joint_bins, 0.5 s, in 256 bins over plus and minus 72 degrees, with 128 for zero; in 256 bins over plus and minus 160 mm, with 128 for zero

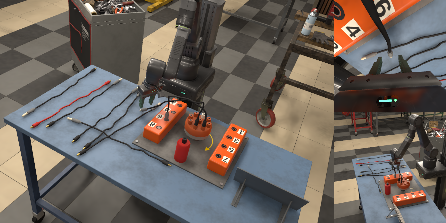R joints -10 38 107 -12 42 -46, 451 -26 74, -8 -15 -99, 91 -42 -1, 46. Torso joints 500. Base. Camera 1569 529 1028, -73 -29 -62, -46 88 14

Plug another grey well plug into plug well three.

130 135 130 129 117 126 66 128 128 128 128
